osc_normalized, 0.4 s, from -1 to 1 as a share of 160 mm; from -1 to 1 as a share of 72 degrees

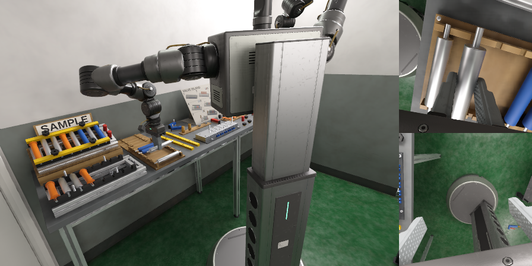R 318 -283 422, 0 0 -100, -62 -78 0, 110. L 311 419 87, 0 0 -100, 85 52 0, 24. Base. Camera -654 419 525, 90 -21 -38, -26 -96 -7

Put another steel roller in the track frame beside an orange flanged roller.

[0.000, 0.000, 0.000, 0.000, 0.000, 0.000, -1.00, -0.203, 0.443, 0.364, 0.005, -0.016, 0.312, 0.75, 0.000, 0.000, 0.000]
